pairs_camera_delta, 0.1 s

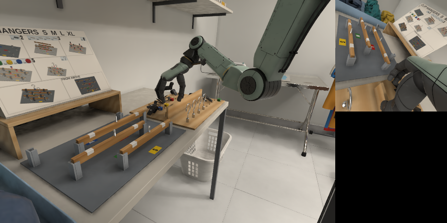R 16 -61 852, -3 94 35, -97 5 -22, 55, tips 19 19 148, 31 93 150, 8 93 149, -13 48 80. Base. Camera 346, 2 -93 -36

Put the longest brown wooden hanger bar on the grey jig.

position x=+2 y=+6 z=+6 rotation rx=+0.4 ry=-0.2 rz=-1.0 grip=-1 thumb thumb_x=+0 thumb_y=+0 thumb_z=+0 index index_x=+0 index_y=+1 index_z=+0 middle middle_x=+0 middle_y=+0 middle_z=+0 ring ring_x=+0 ring_y=+0 ring_z=+0 | base forward=+0 left=+0 turn_left=+0.0
